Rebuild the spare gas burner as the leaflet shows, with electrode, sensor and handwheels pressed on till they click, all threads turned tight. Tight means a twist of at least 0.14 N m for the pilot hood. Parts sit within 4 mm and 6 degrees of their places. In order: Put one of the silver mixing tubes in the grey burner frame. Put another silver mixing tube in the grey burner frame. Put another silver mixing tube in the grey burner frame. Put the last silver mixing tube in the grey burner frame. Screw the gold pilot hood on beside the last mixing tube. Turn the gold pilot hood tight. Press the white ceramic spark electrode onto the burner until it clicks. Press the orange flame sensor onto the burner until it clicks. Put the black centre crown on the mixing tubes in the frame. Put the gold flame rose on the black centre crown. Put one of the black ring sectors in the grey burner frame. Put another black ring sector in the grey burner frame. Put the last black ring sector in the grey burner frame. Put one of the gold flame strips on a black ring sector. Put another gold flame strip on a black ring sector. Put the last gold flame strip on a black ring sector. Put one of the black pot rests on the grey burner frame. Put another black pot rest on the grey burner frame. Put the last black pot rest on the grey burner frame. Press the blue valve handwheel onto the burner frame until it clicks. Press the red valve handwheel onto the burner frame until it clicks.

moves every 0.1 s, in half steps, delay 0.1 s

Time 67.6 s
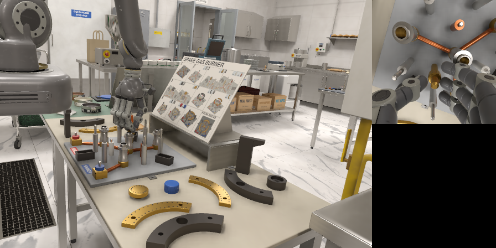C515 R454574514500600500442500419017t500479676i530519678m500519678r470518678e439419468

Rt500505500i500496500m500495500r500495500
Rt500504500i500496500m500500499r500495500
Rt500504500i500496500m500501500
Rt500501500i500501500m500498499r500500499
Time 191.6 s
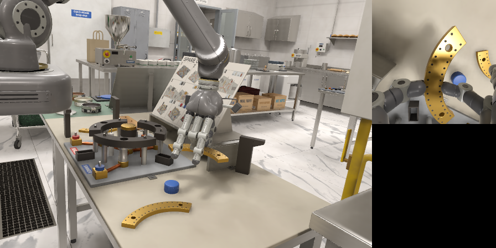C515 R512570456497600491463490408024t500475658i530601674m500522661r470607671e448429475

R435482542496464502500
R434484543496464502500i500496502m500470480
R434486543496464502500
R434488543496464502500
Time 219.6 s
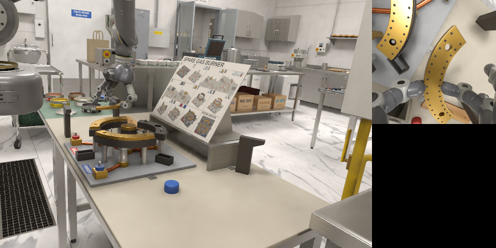C515 R437564543488599505408486538024t500474658i530595676m500521661r470595676e449434462

R572492451501448506500
R570496450500448504500
R570498450500448504500
R570498450498448506500
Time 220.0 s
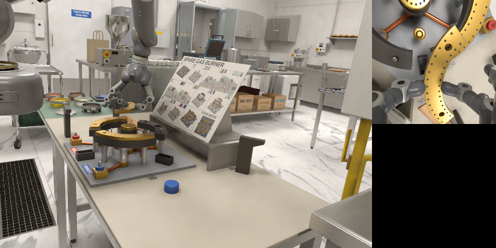C515 R453563532483599500401483498024t500474658i530595676m500521661r470595676e460437452

R572496451498448506500
R569498452498448506500
R568500451498450503500
R567502453498460503500
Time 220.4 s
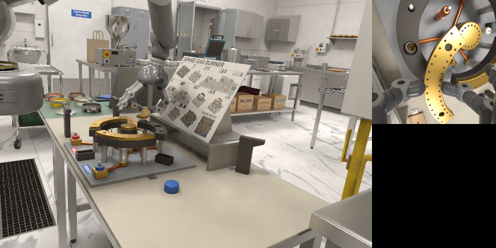C515 R469563520481598492411479459024t500474658i530595676m500521661r470595676e467441445

R559506457498472503500
R543514471498484499500
R521520485
R506512494
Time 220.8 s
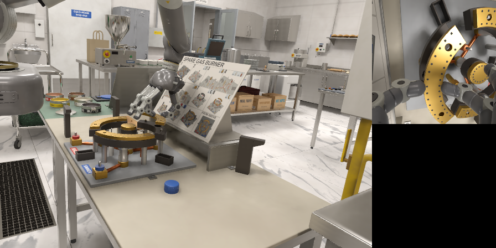C515 R478566513481597488418478447024t500474658i530595676m500521661r470595676e471444442

R501502498
hold
hold
R500498500
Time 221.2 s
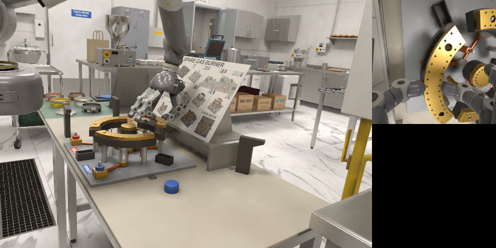C515 R478567513482598488418478448024t500474658i530595676m500521661r470595676e471444442

R500502500499500502500
R498504499501500503500
R498504499
R499504497
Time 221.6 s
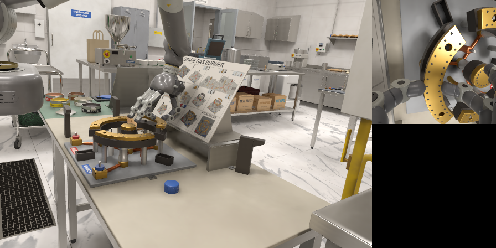C515 R478568513481597488418477447024t500474658i530595676m500521661r470595676e471445442

R500506500
R500508500
R500506500
R500506500
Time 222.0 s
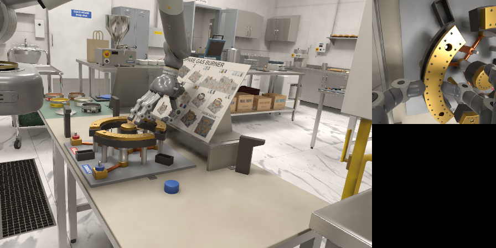C515 R478570513480597488418477448024t500474658i530595676m500521661r470595676e472446443

R500506500
R500508500
R500506500
R498504499
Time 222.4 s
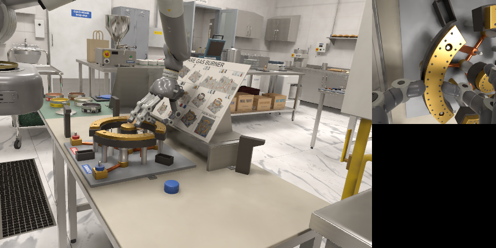C515 R478572513481597488418477447024t500474658i530595676m500522661r470595676e472447443

hold
R500498500
Rt500518490m500469478
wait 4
R498502499t500513493m500477486
Rt500504498m500492496
Rt500499500m500501500
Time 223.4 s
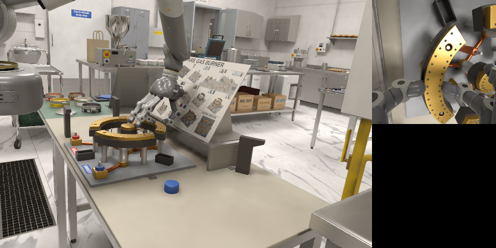C515 R478572513481597488418478447024t500474658i530595676m500521661r470595676e472447443

Rt500497500m500502500
R500500500t500496500m500504500
R500498500t500495500i500502499m500506500r500502499
Rt500495500i500514493m500507499r500515491
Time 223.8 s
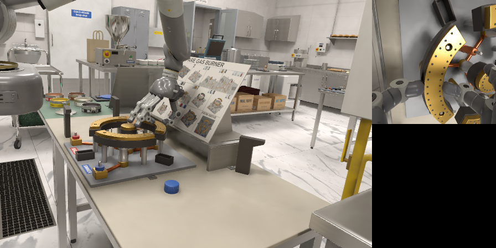C515 R478572513480597488418477448031t500471658i530595676m500525661r470595676e472447443

R500494500t500497500i500520489m500505499r500518489
R501486498m500502499r500519488
R498474499t500500501i500515489r500517488
R486456500i500511491r500512491
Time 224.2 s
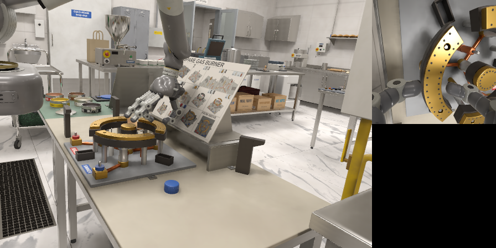C515 R478568513480597488418477448038t500468658i530617663m500529660r470619662e471445442

R467444500502502501500i500509493r500508494
R442456501503502499500i500505496
R430476502503500499500
R440490501503500499500
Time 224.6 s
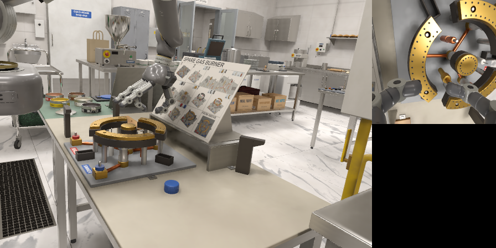C515 R467560513481598490417479448037t500468658i530623658m500529660r470625657e466436440

R460494500i500502498
R482498498
R496500500
hold
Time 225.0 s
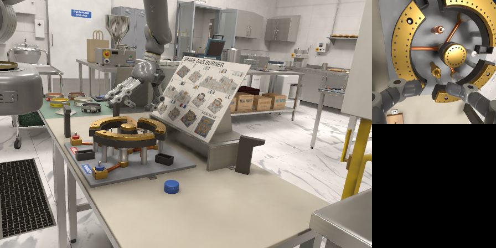C515 R461559514481598491417479448037t500468658i530622659m500529660r470624657e464434440

hold
hold
Rt500493507i500498501m500507507r500496504
Rt500477517i500490508m500526517r500486511
Rt500457520i500478515m500547519r500476517
